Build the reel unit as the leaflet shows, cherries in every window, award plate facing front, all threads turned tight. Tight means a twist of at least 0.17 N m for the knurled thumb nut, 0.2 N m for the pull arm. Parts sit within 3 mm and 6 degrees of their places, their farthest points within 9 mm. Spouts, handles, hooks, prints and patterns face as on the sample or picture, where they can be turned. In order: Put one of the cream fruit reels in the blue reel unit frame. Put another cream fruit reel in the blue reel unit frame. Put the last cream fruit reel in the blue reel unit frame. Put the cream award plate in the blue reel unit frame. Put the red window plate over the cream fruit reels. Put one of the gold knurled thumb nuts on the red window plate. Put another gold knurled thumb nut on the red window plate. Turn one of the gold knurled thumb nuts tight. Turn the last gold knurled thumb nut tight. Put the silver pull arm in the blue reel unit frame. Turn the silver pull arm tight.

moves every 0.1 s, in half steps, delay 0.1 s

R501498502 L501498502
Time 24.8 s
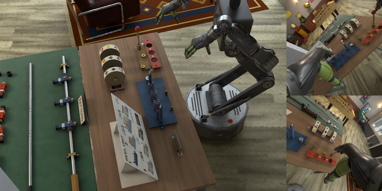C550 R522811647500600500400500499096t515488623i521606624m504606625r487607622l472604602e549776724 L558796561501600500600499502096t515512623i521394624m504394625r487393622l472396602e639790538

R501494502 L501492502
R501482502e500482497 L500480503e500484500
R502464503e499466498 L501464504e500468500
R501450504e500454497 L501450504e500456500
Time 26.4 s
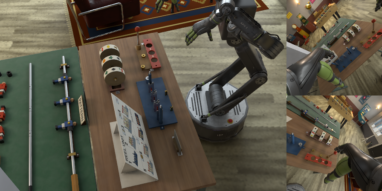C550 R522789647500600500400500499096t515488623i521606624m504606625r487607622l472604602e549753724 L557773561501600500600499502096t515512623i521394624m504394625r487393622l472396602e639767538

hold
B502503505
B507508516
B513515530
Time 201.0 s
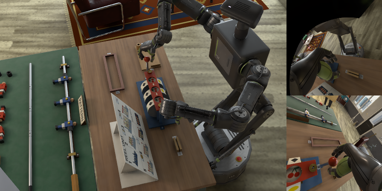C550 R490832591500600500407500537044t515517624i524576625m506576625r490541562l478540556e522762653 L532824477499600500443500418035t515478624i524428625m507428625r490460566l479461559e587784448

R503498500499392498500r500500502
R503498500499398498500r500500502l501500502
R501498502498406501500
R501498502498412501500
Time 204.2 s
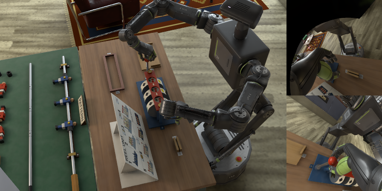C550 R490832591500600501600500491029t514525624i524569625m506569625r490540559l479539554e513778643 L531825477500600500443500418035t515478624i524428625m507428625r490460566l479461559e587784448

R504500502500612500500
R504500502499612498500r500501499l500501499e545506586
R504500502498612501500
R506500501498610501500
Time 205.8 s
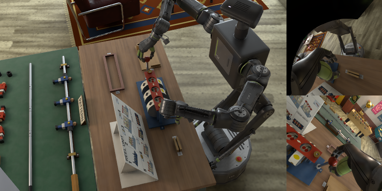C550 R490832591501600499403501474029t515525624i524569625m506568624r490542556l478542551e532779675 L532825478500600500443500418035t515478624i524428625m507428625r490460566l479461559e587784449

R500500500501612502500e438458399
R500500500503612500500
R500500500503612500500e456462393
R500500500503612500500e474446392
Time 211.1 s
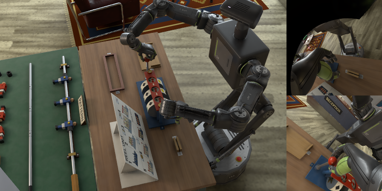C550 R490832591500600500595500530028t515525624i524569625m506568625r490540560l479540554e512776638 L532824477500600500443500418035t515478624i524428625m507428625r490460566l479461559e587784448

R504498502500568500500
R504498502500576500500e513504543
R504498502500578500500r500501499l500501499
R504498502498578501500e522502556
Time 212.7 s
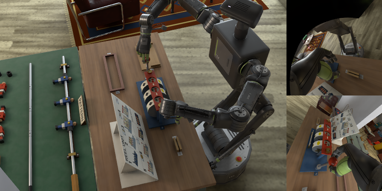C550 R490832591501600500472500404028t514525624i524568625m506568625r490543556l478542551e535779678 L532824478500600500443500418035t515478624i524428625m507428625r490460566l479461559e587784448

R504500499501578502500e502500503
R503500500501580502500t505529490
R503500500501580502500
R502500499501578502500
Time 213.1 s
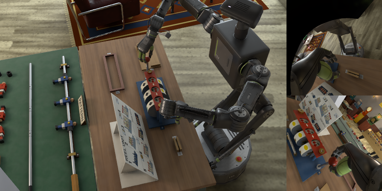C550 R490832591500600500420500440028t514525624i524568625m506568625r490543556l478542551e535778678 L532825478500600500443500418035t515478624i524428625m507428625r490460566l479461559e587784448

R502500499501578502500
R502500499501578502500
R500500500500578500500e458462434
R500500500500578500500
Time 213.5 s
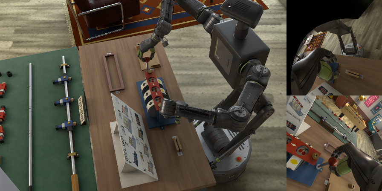C550 R490832591500600500400500493028t515525624i524568625m506568625r490543556l478542551e527771667 L532824478500600500443500418035t515478624i524428625m507428625r490460566l479461559e587784449

R501498502501578502500
R500498500503578500500e464470422
R500498500502578499500e473466420
R501498502500580500500
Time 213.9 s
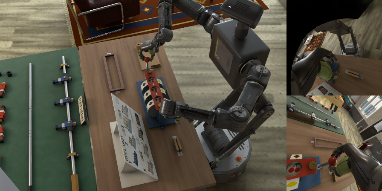C550 R490832591500600500412500548028t515525624i524568625m506568625r490543556l478542551e520765651 L532825477500600500443500418035t515478624i524428625m507428625r490460566l479461559e587784449

R501498502500580500500e479486433
R500498503500578500500
R501498502500578500500e486492445
R502498503500578500500t509529490i498488496m499487495e492486446
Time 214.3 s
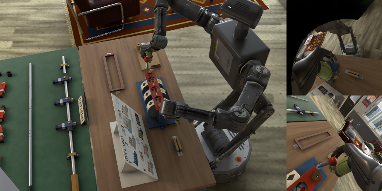C550 R490832591500600500453500588028t511525624i524568625m507569625r490543556l478542551e517762638 L532825477500600500443500418035t515478624i524428625m507428625r490460566l479461559e587784448

R502496503500562500500
R504496505500532500500t514528491i498488497m499486495
R504498502500492500500t517528490m499485494
Rt519528490
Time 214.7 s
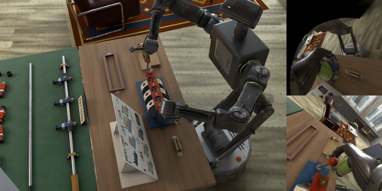C550 R490833591500600500485500599026t506526623i525566625m507569625r490543556l478542551e516761634 L531825477500600500443500418035t515478624i524428625m507428625r490460566l479461559e587784448

hold
Rt518529490
hold
Rt514522493i497491497m499489496
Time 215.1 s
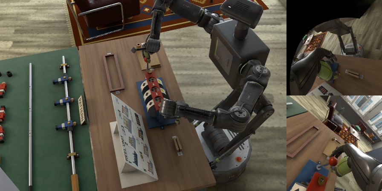C550 R490833591499600500478499598027t509526623i526567625m507569625r490543556l478542551e516761634 L532824477499600500443500418035t515478624i524428625m507428625r490460566l479461559e587784448

Rt505508499i499497499m500496499
Rt500499500i500501500m500501500
Rt500497500i500503500m500503500
Rt501495500i500505500m500505500
R501498502t505490500i499510500m500510500r500500503l500499503
Rt506492500i499508500m500505500r500499504
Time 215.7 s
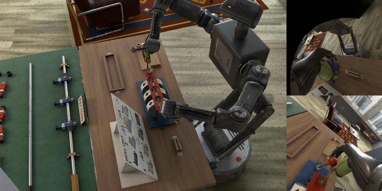C550 R490833591500600500479500598036t508522623i526571625m507574625r490543556l478542551e516761635 L532825477500600500443500418035t515478624i524428625m507428625r490460566l479461559e587784448

Rt505495500i499504500r500498507l501498506
R501494502t503500501i499500500r500499504l501499503
R502476503r500500504
R504456505r500500502l500500502e516470501
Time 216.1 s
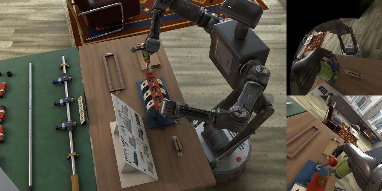C550 R490832591500600500479500598047t514515624i524577625m507578625r490541562l479540556e517761635 L531825477500600500443500418035t515478624i524428625m507428625r490460566l479461559e587784448

R508442517r500500502e527454510
R514440535r500500502e530462530
R520450563l500500502e530480560
R525462586r500499501
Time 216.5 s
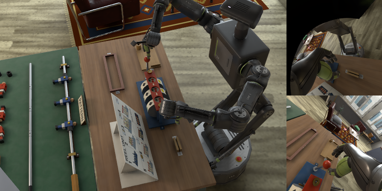C550 R491822594499600500479500598046t514516625i524577625m507578625r490541565l478539558e521754638 L532825477500600500443500418035t515478624i524428625m507428625r490460566l479461559e587784448

R527470592r500499501l501500501
R525476586l501500501
R519482566
R514486542
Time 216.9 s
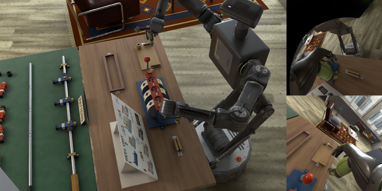C550 R497814614499600500479500598046t514516625i524577625m507578625r490540566l479539559e531755660 L532824478500600500443500418035t515478624i524428625m507428625r490460566l479461559e587784448

R509492518
hold
hold
hold
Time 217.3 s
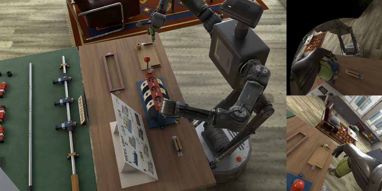C550 R498813618500600500479500598046t514516625i524577625m507578625r490540566l479539560e532756662 L531825478500600500443500418035t515478624i524428625m507428625r490460566l479461559e587784448

hold
hold
hold
hold
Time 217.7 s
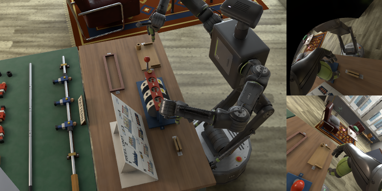C550 R498813618500600500479500598046t514516625i524577625m507578625r490540566l479539560e532756662 L532825478500600500443500418035t515478624i524428625m507428625r490460566l479461559e587784448

hold
hold
hold
hold
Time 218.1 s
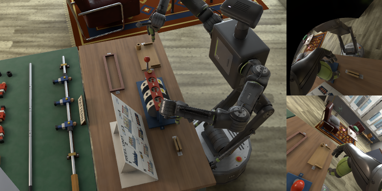C550 R498813618500600500479500598046t514516625i524577625m507578625r490540566l479539560e532756662 L531825478500600500443500418035t515478624i524428625m507428625r490460566l479461559e587784448

done
